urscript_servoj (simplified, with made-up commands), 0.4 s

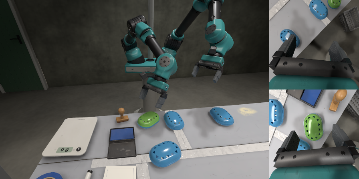R joints -26 73 65 -66 56 -74, 822 56 863, 44 -36 -82, -62 -78 1, 94. L joints 8 35 94 25 25 107, 692 315 942, 48 -40 -78, -64 -77 0, 94. Camera 1349 88 1204, -87 -17 -47, -17 98 -4
right: servoj([-0.4514, 1.2716, 1.1361, -1.1457, 0.9716, -1.2994])
right: rq_move(0)
left: servoj([0.1333, 0.6056, 1.6477, 0.4282, 0.4343, 1.8687])
left: rq_move(0)

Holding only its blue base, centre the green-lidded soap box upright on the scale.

right: servoj([-0.4476, 1.3259, 1.0806, -1.1435, 0.9718, -1.2837])
left: servoj([0.1329, 0.6061, 1.6471, 0.4274, 0.4347, 1.8698])
